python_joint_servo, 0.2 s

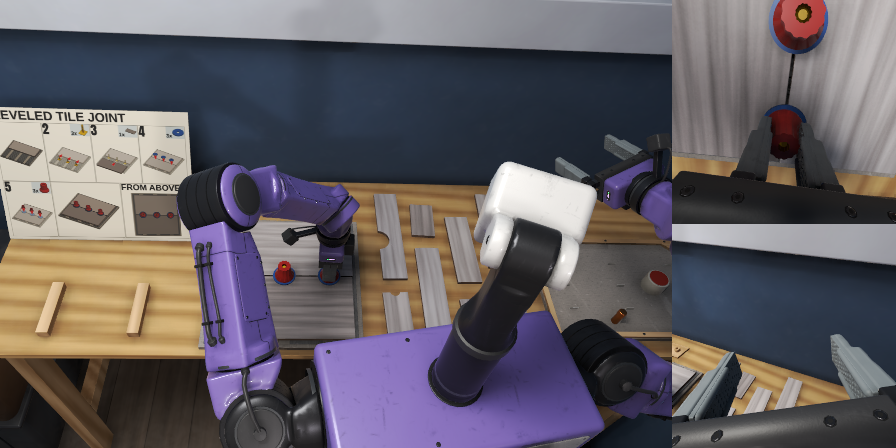R joints 147 122 77 144 61 76 -17, 416 -375 392, 94 16 -29, 23 -95 21, 94. L joints 127 7 36 102 117 52 122, 467 65 51, 0 0 -100, 98 -22 0, 28. Torso joints 732. Base. Camera -183 236 1048, 60 -16 -78, -19 -98 6
right.servo_j([2.572, 2.132, 1.339, 2.509, 1.063, 1.328, -0.288])
right.gripper.move(0.094)
left.servo_j([2.218, 0.128, 0.632, 1.778, 2.039, 0.914, 2.125])
left.gripper.move(0.028)
torso.move(0.732)
base.move(0.000, 0.000, 0.000)

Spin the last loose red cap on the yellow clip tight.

right.servo_j([2.573, 2.131, 1.340, 2.509, 1.063, 1.329, -0.287])
left.servo_j([2.171, 0.190, 0.689, 1.782, 1.918, 0.970, 1.485])
left.gripper.move(0.020)
